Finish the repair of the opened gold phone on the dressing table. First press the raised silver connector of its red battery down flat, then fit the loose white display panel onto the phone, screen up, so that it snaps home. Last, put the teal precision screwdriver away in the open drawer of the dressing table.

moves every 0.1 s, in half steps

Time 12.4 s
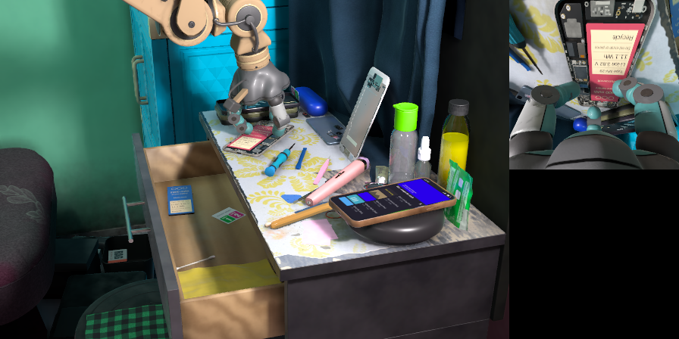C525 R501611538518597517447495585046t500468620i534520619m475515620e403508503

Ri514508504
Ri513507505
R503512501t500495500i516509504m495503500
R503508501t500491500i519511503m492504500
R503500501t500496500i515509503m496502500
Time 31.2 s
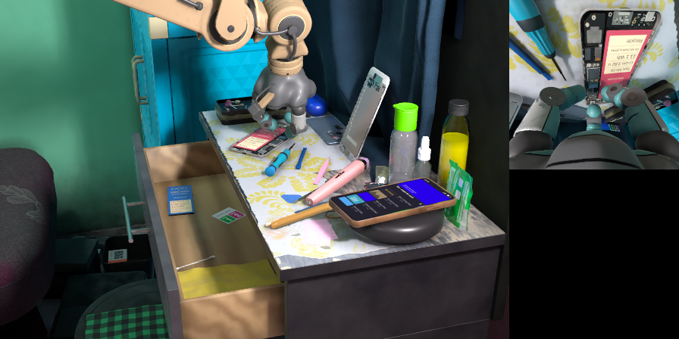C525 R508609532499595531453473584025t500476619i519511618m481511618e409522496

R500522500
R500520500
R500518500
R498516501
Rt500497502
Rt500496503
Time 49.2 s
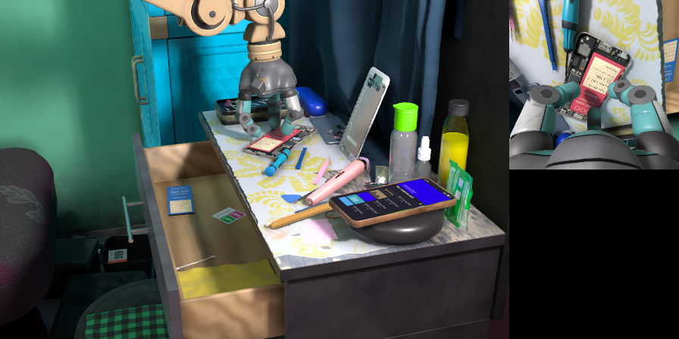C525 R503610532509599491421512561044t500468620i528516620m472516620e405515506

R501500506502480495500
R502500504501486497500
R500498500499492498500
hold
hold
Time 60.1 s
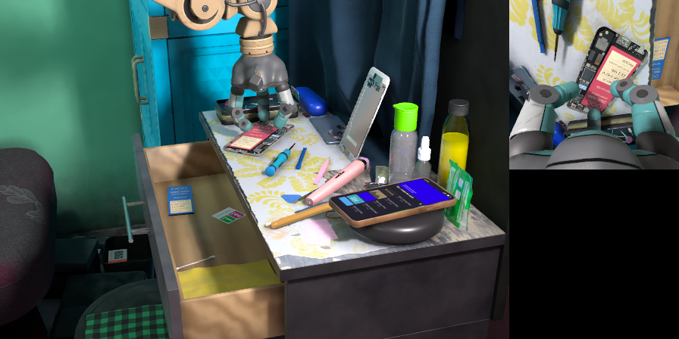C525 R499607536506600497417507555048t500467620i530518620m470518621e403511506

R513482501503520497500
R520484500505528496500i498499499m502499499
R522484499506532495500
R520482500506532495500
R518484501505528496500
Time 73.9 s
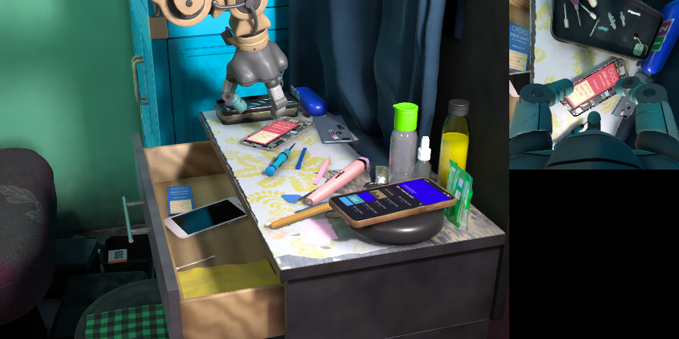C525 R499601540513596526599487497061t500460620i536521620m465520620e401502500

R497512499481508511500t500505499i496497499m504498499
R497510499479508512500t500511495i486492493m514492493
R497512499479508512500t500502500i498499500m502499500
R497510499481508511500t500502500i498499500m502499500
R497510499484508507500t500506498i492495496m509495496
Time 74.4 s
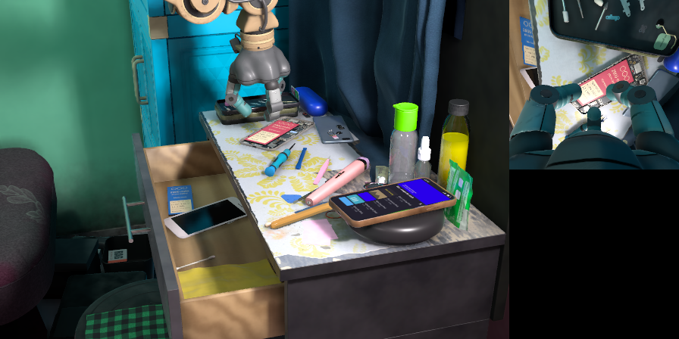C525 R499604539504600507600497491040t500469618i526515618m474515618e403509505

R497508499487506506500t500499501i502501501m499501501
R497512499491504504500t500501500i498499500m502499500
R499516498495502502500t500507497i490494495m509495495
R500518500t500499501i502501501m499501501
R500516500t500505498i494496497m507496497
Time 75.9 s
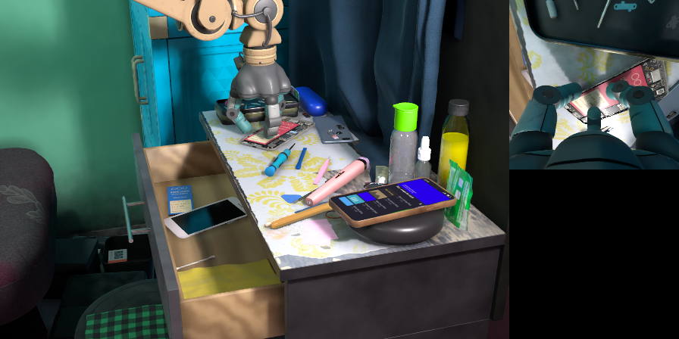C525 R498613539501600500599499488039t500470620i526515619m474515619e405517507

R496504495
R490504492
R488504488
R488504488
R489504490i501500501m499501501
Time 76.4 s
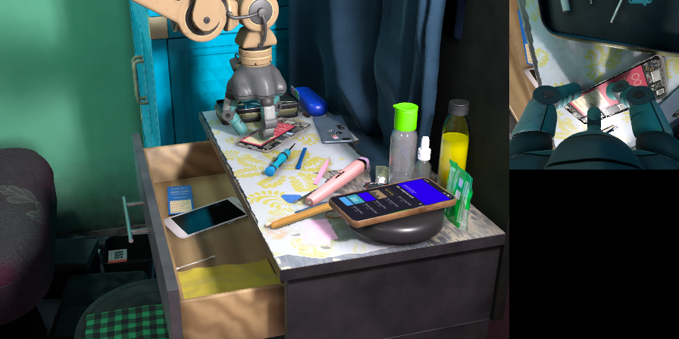C525 R496613537501600500599499488039t500470620i526515619m474515619e404514506

R489504490
R488504488m498501501
R490504487
R494504492
hold
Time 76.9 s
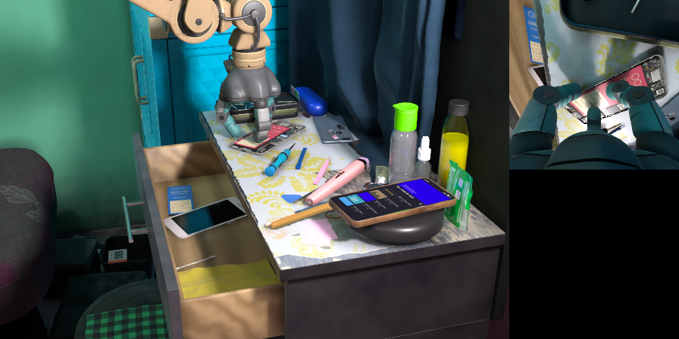C525 R494613535501600500599499488039t500470620i526515619m474515619e403511505

R498498501
R498490501t500502500i499500501m500500501
R500478500t500505500i496498500m504498500
R500466500t500505500i495497500m505497500
R500458500t500505500i494497500m506497500
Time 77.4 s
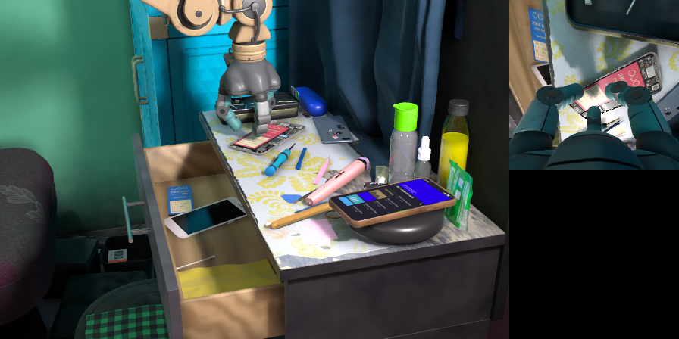C525 R493608535500600500599500488035t500473620i524514620m476514620e402508505

R498454501t500502499i498499499m503499499
R497458499t500507496i491495494m509495494
R499468498t500502500i498499499m502499499
R500484500t500503498i494497497m506497497
R500494500t500508495i488493492m511493492
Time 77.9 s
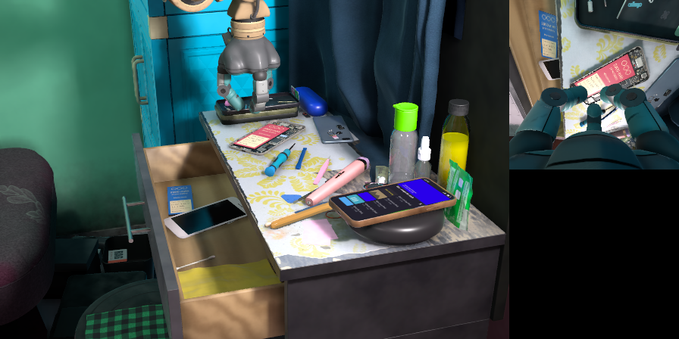C525 R493599535500600500599500488022t500478618i518510618m482511618e400503504

Rt500515489i481489483m519489483
Rt500512492i484491486m516491486
R497500497t500505497i493496494m507496494
R483502486t500488508i512507509m488507509
R465504470500502500500t500489507i510506508m489506508
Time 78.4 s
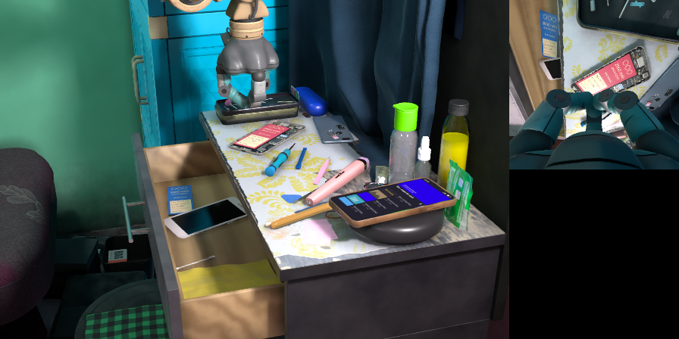C525 R492600533500600500599500488002t500487613i509505612m491505611e400501504

R444506453500504500500t500491507i511507508m489506508
R430508442501506502500t500496503
R426508437501506502500
R428508438498506501500i501501501
R438514445498506501500
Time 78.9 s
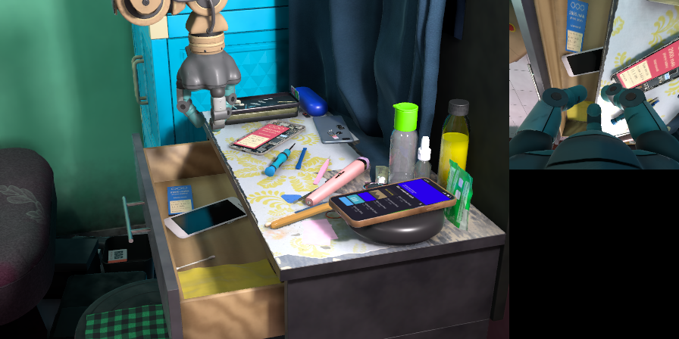C525 R474602519501600500599499483024t500478620i519511620m481511619e393487497

R449520455
R462534464
R472544473501502502500
R483554481
R490558487
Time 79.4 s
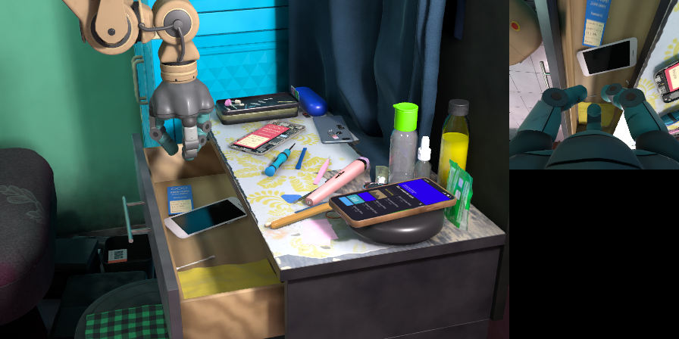C525 R465610510500600501598500481024t500478620i519511620m481511619e394488494

R494550492498500501500
R495536494
R496518495
hold
R500500500
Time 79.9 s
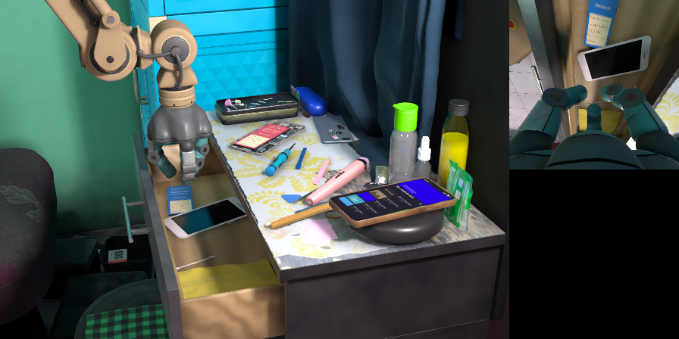C525 R463621509500600500598500481024t500478620i519511620m481511619e398493495

hold
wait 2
R497506499499500507500
R497514499496500515500
R497520499495500522500
R496522500494500527500
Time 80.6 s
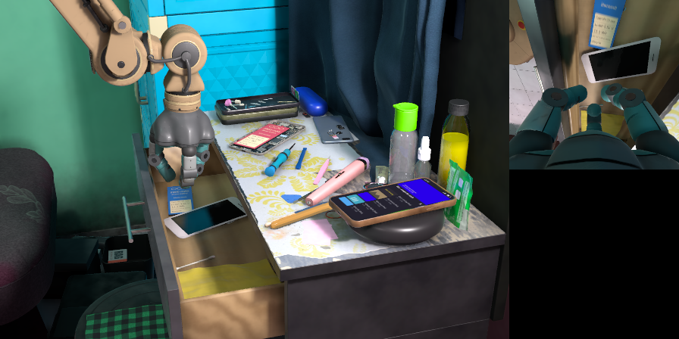C525 R463623508490599498598509481024t500478620i519511620m481511619e400498495

R496520500494500525500
R496516500496500520500
R490510498497500512500
R485504496
R482500495
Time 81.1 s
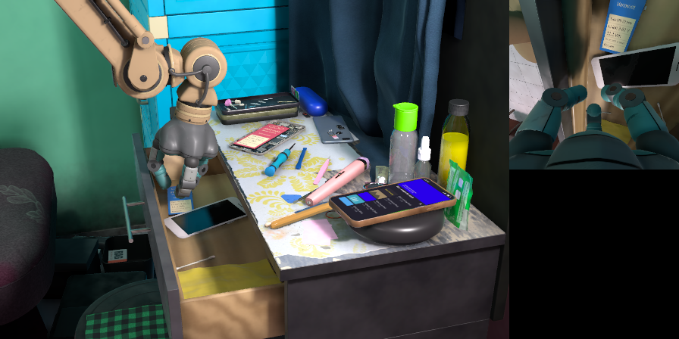C525 R461627508475597494595524480024t500478620i519511620m481511619e404505496

R480498496
R480498496
R480500494
R478500495t500497501
R478500495
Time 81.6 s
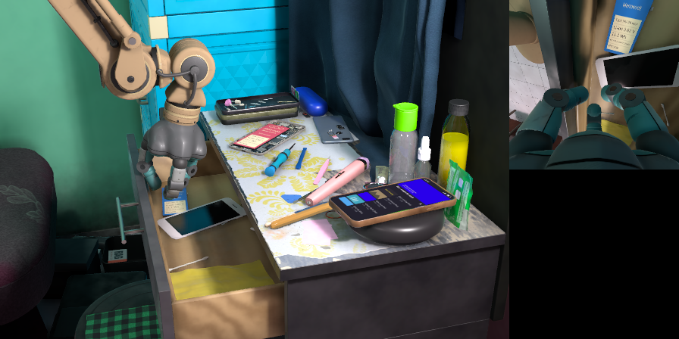C525 R456627507475597494595524480022t500480618i519511620m481511619e402502496

R480500494t500496502
R480500494t500495502
R478500495
R480500494t500495502
R485500496
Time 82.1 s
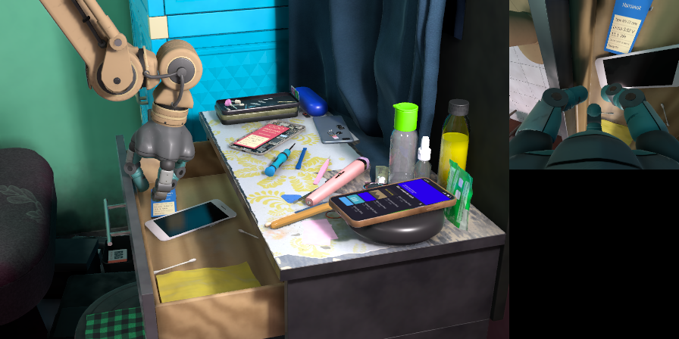C525 R451627506475597494595524480023t500479619i519511620m481511619e401500495

R496498500
R511496504t500496502
R523494507
R525490506500500496500t500501500
R520488506502500490500t500502499
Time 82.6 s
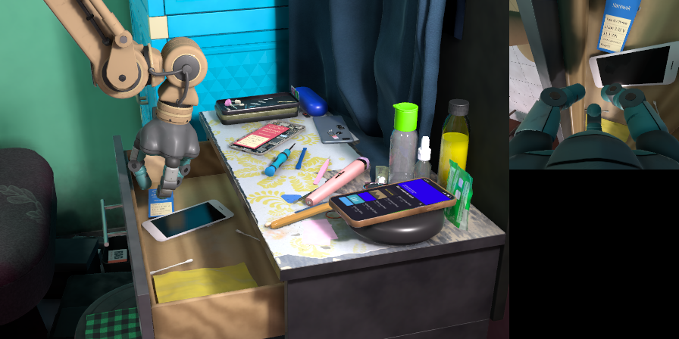C525 R454626507476597494595523480026t500475621i519511620m481511619e401500495

R513482505505500482500t500503499
R510478507507500477500
R507478506506500475500
R507480506505500478500
R506484504503500483500
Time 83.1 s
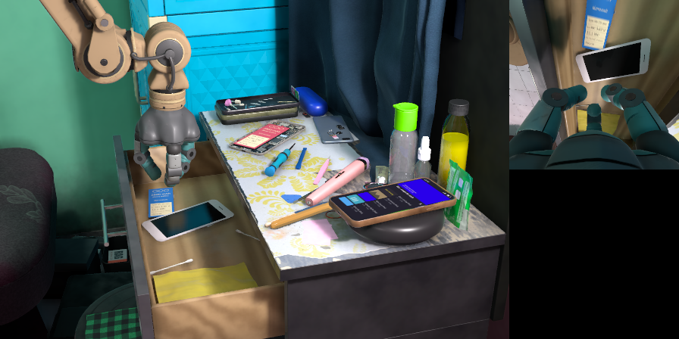C525 R457621508493600499598507481024t500478620i519511620m481511619e397492495

R503490503501500488500
R501494502501500493500
R501498502
hold
hold
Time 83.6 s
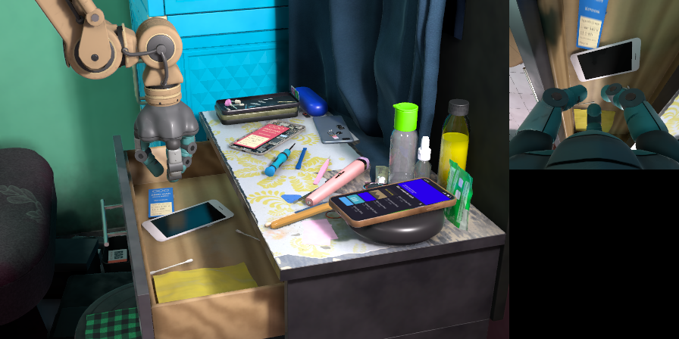C525 R458620509500600500598500481024t500478620i519511620m481511619e396490495

R500494504500492500500t500498500i501501500m499501500
R501488508500484500500t500495500i505503500m496503500
R501484513500478500500t500491500i508504500m493504500
R501484513500476500500t500489500i510506500m490506500
R502486510500480500500t500488500i511506500m489506501
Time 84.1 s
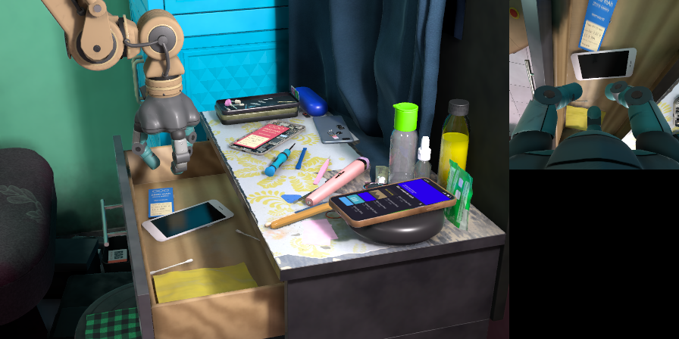C525 R458616511500600500600500498040t500469620i526515619m474515619e394489496

R501490508500484500500t500488500i511507500m488507501
R500496504500476500500t500488500i511507500m488507500
R501498502500462500500t500488500i512507500m489507500
R500498500500450500500t500488500i512507500m489507500
R500500500500442500500t500488500i512507500m489507500
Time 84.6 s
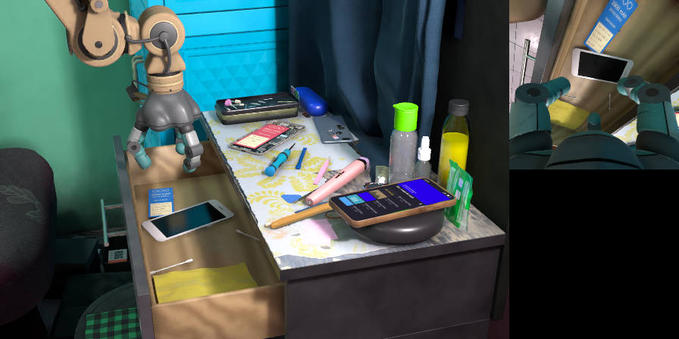C525 R459615512500600500595500531075t500451620i541524620m459524620e394488496

R499500498500436500500t500488500i511507500m488507500
R500500500500432500500t500488500i511506500m489506500
R498498501500430500500
R498498501500428500500
R500498500500428500500
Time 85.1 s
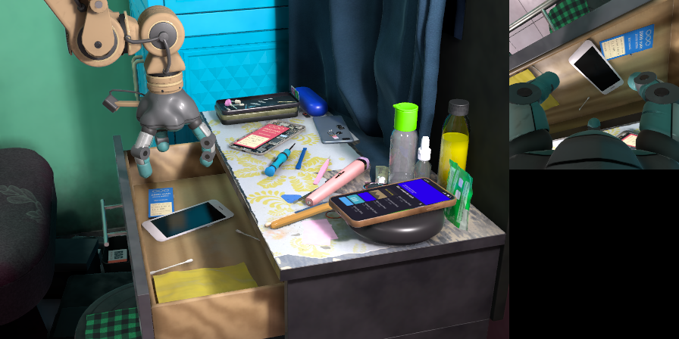C525 R459615512500600500557500582102t500438620i553530620m447530620e394488496

R500500500500428500500
R500500500500430500500
R499500498500430500500
R499498498500428500500
R500498500500428500500
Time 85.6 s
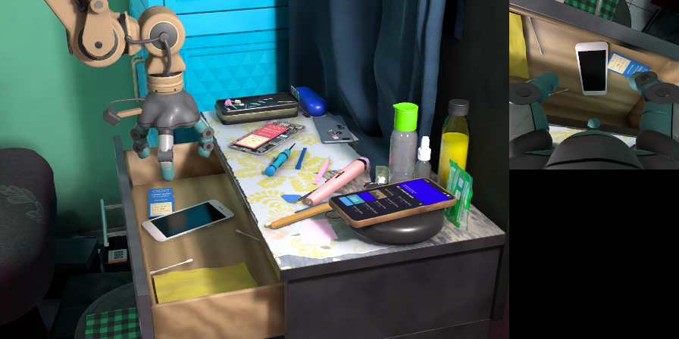C525 R459615512500600501494499600103t500438620i553531620m447531620e394488496

R500500500499428498500
R498500501499430498500
R498498501498434501500
R500498500498438501500
R500500500500444500500
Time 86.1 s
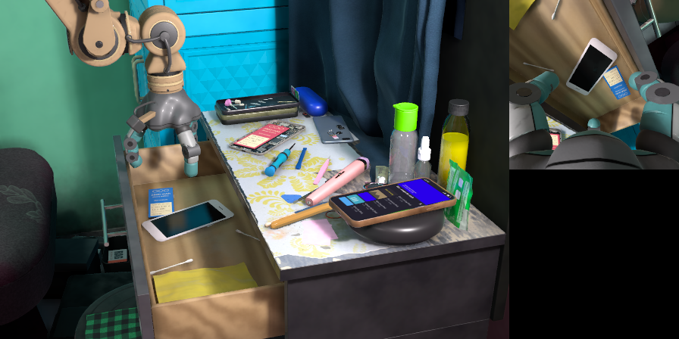C525 R459615512500600500437500578103t500438620i553531620m447531620e394488496

R500500500500452500500
R500504500500466500500
R503510501500476500500
R503516503500478500500
R504518505500476500500
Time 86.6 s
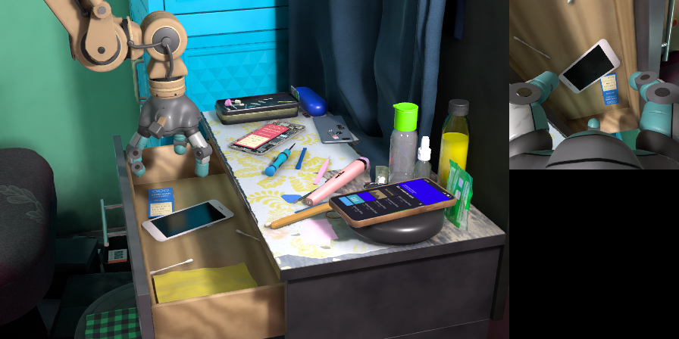C525 R459618513500600500417500556103t500438620i553531620m447531620e395490497

R503516503500478500500
R503516501500482500500
R500522500500490500500
R498528501500496500500
R496522500
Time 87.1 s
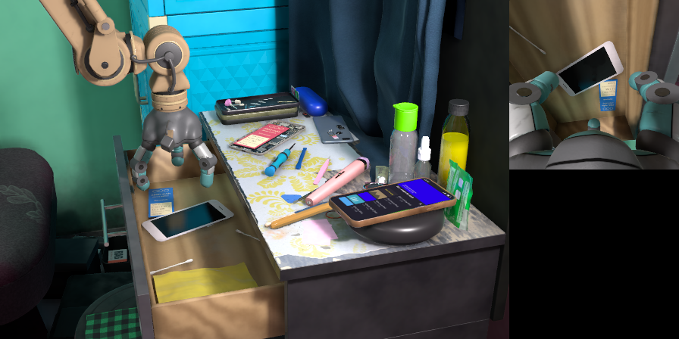C525 R460624513500600500411500546103t500438620i553531620m447531620e398495497

R490514498
R485506496
R485502496
R485500496
R483500497
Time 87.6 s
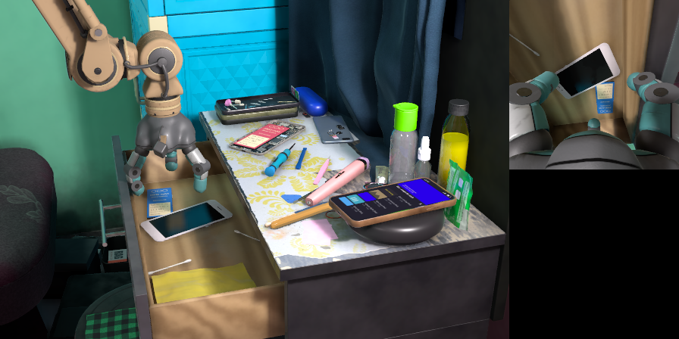C525 R456626512500600500411500546101t500438620i551530620m447531620e398495498

R488500497
R496500500i503502500
R508502503i504502499
R518506505
R520508504
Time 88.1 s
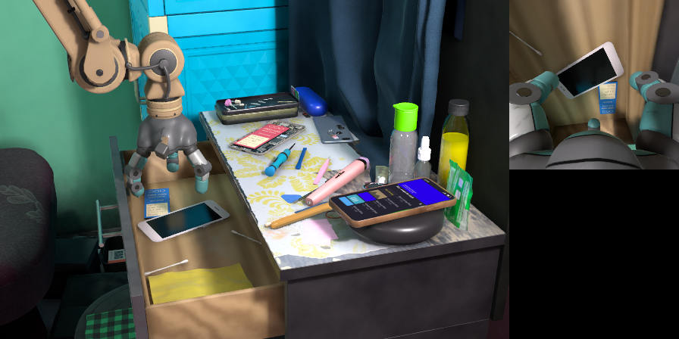C525 R458627513500600500411500546103t500438620i554531619m447531620e398496498

R514512502i499500500
R507516501
R503520501
hold
R500504500
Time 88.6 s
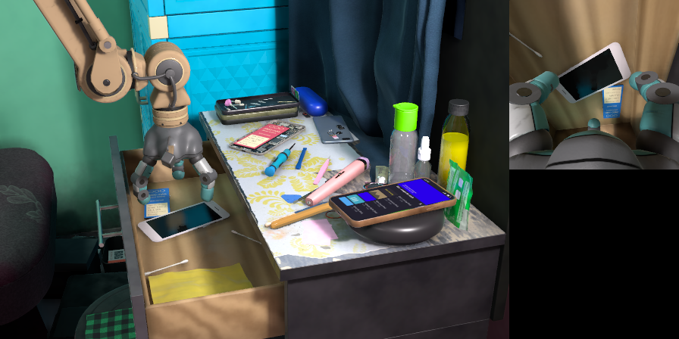C525 R459631513500600500411500546103t500438620i554531620m447531620e401500498

hold
hold
R499514498
R499530498502498499500
R501540497
R501540497
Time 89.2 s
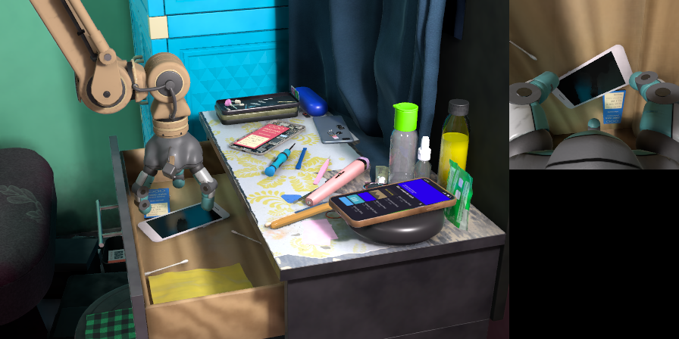C525 R459636512500600501411500545103t500438620i554531620m447531620e403504498

R500534500
R500526500
R500520500
R500516500
R500512500
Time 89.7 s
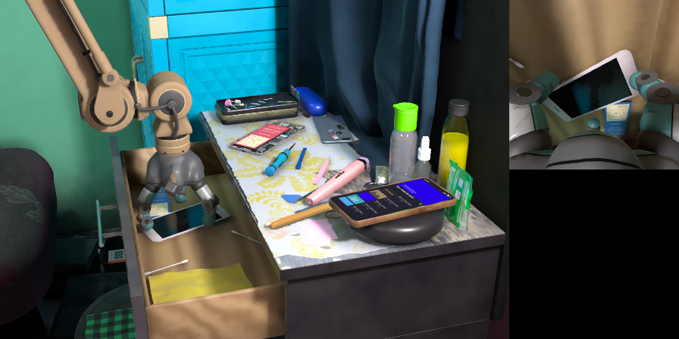C525 R460643512500600501411500545103t500438620i554531620m447531620e405511499

R500508500
hold
hold
hold
R497502499501500497500
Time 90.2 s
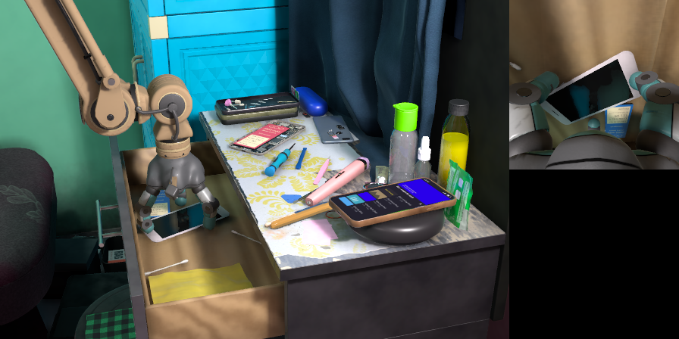C525 R460644512500600501411500545103t500438620i554531620m447531620e406512499

R497502499502500495500
R500500500503502497500
R501500502502506499500
R502502504500508500500
R502502504499508498500
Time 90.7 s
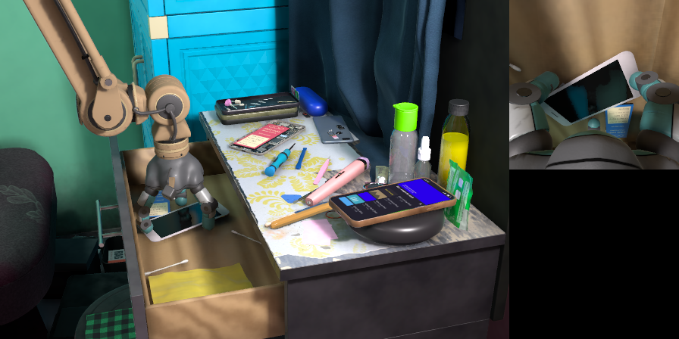C525 R459645513501600501412501548103t500438620i554531619m447531620e406512499

R502500504501508497500
R502500504502508499500
R502502504502508499500
R502502504
hold
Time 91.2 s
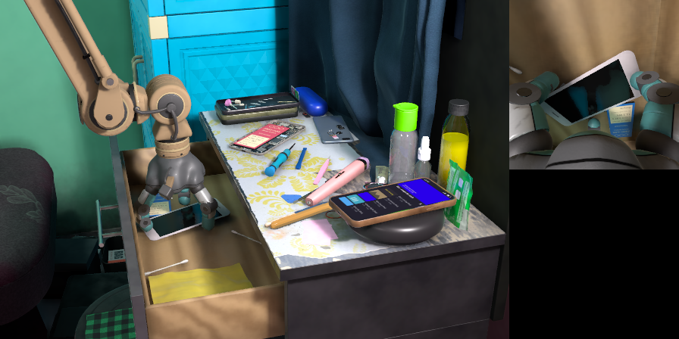C525 R460645513502600501416501553104t500438620i555532619m447531620e405512499

R499500503499502498500
Ri498499501
hold
hold
R500502500501500502500
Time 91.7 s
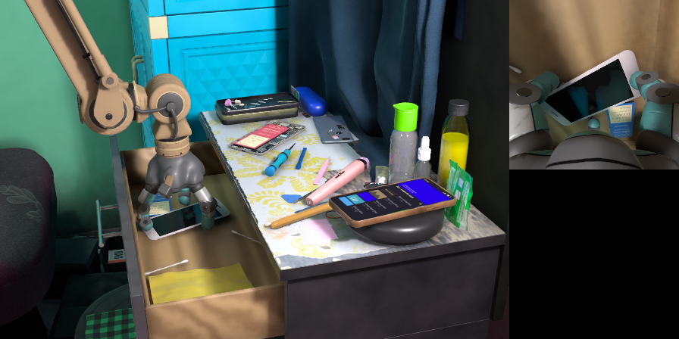C525 R460644514502600501416501554103t500438620i554531620m447531620e405512500

R500504500500500504500t500501500i498499500m501500500
R502504499499500503500t500504500i496498500m504498500
Rt500508500i493496500m507496500
Rt500510500i490494500m509495500
Rt500501500i497498500m502499500
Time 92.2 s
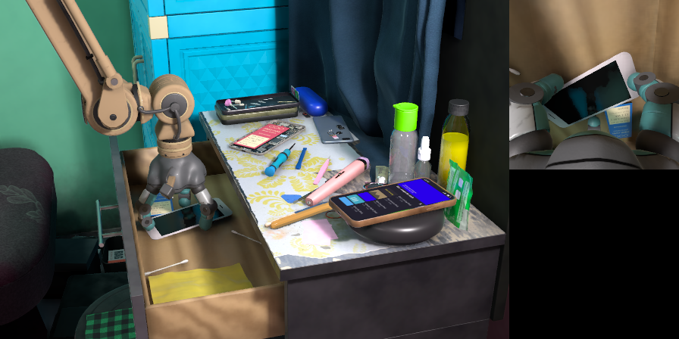C525 R460645513499600500416500554093t500444620i551530620m452528620e406512500

Rt500500499i497498500m501500500
Rt500501500i496498500m502499500
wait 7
Rt500504499i493496500m504498499
Ri492495500m505497499
Rt500505499
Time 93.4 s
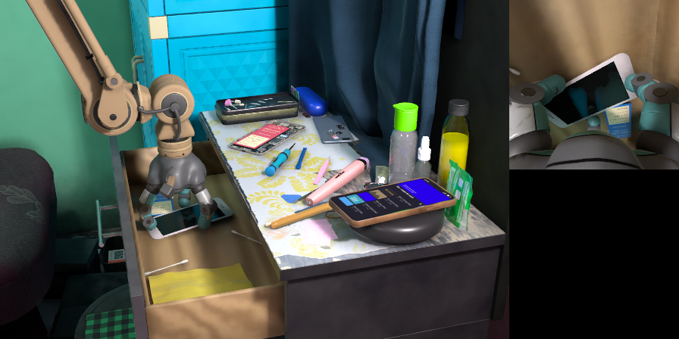C525 R460645513499600500416500554086t500447619i548528619m455526619e406512500

Rt500505500i492495500m506497500
Rt500505500
R501500502m506497500
R501498502t500505499i493496499m506497499
R500496500t500505499i493496499m506496498
R500494500t500503500i496497500m504498499
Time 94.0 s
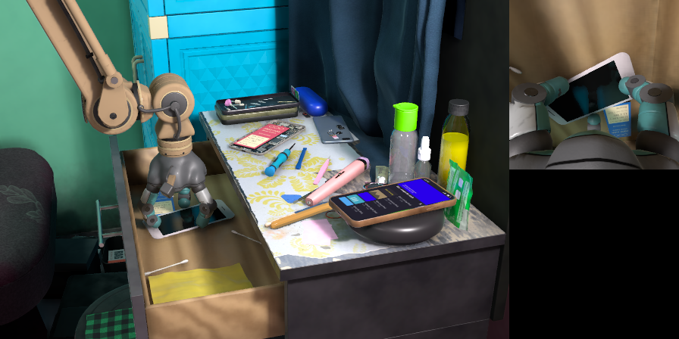C525 R460644514500600500416500554074t500452619i541524619m460523619e405512500

R500490500t500502500i499499500m501499500
R501488502t500501500i501501500
R501488502m500500501
R500490500i502501500
R502490499t500499500
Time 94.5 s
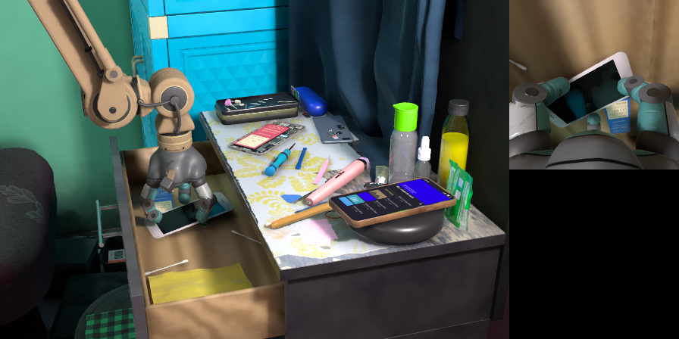C525 R460642514500600500416500554073t500453619i540523619m460523620e405510500

Rm500500499
Ri501501500m499500499
Rt500499500m498501499
Rt500498500i503501500m497502500
Ri502501501
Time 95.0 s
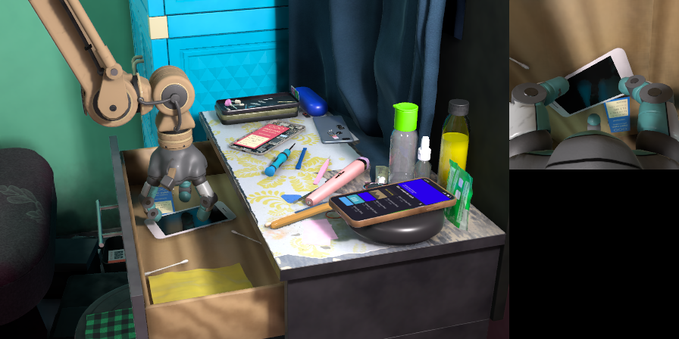C525 R461641514500600500416500554075t500452619i541524619m459524619e405509499

hold
hold
Rt500497500i503501500m497502500
R499500498t500494500i505503500m494503500
Rt500491501i508505500m492505501
R499500498499500503500t500491500i508505500m492505500
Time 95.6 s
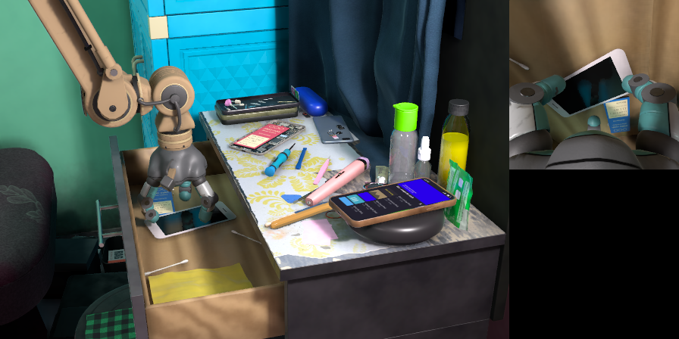C525 R461641514500600500416500554088t500445619i547527620m453527620e405509499

R499502498t500494500
R501502497
R500500496
hold
R499500498498502501500
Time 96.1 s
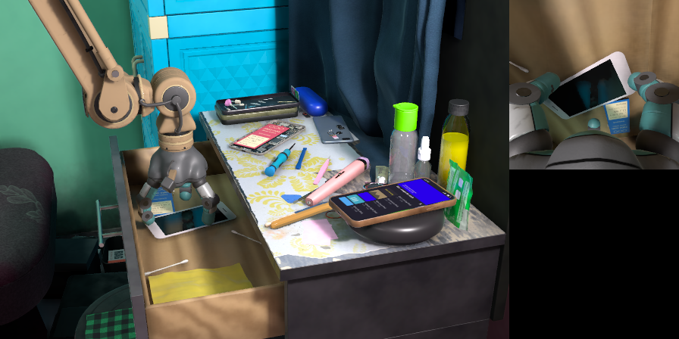C525 R461642513499600500416499554100t500440619i552530620m448530619e405510499

hold
R500504500500500500500
R500508500
R500510500
R500510500
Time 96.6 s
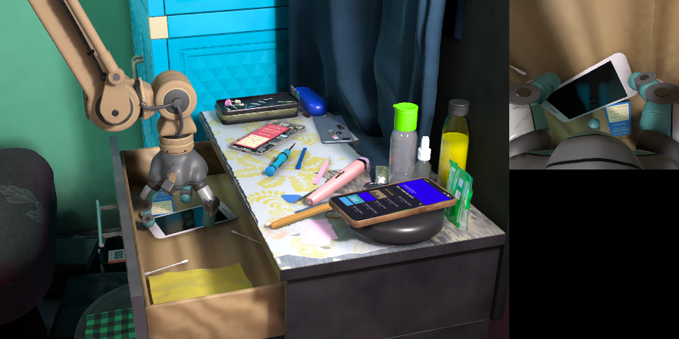C525 R461643513499600499416499555100t500440619i552530620m448530619e405511499

R500506500501500497500
R500504500502500495500
hold
R499502498501500497500
R499504498501500497500
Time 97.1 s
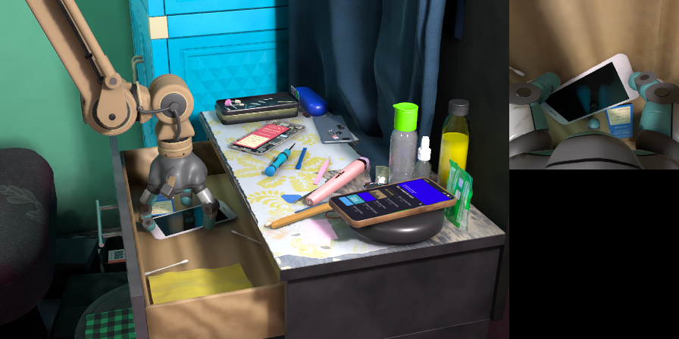C525 R461645513501600500416501555101t500440619i553530620m448530619e406512499

R498504501503500497500
R498504501
hold
hold
hold
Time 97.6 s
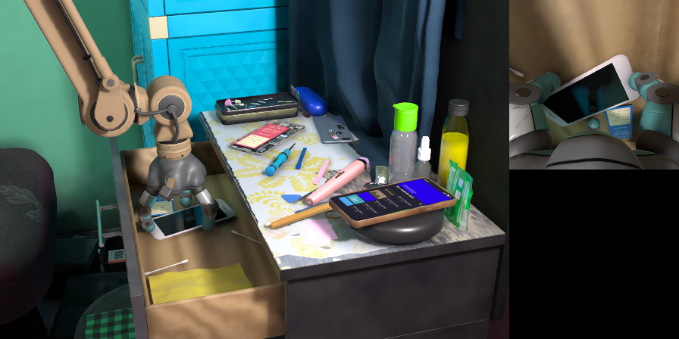C525 R460645513502600501416501554100t500440619i552530619m448530619e406512499

R500504500
hold
R500506500
R500506500503500497500
R500508500
R500510500502500495500
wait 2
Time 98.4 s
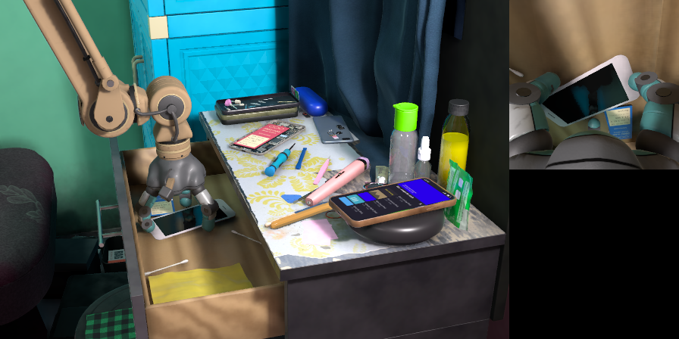C525 R460645513502600501416501554100t500440619i552530619m448530619e406512499

R500510500504500494500
hold
Ri501501502
hold
hold
R501506502501502497500
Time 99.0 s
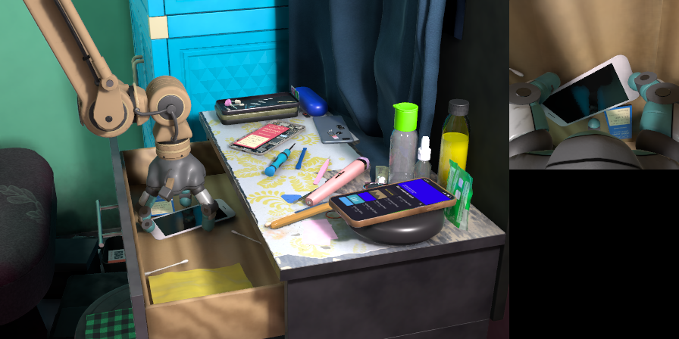C525 R460645513502600501416501554100t500440619i552530619m448530619e406512499

R500504500500502500500
R500500500
R500496500500500500500i502501501
R500492500499500503500
R498488501
